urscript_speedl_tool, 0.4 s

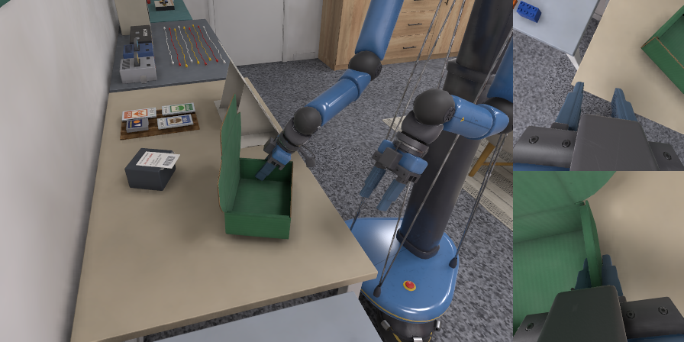R 5 645 883, -57 82 5, 11 1 99, 13. L 255 520 611, -44 86 -25, -50 -1 87, 42. Base. Camera 1492, -1 58 81, 100 1 0

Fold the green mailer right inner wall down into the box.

speedl(in_tool([0.000, 0.000, 0.000, 0.00, 0.00, 0.00]), a=5) # right
rq_move(244) # right
speedl(in_tool([0.000, 0.000, 0.000, 0.00, 0.00, 0.00]), a=5) # left
rq_move(140) # left
set_base([0.098, -0.279, 0.433])
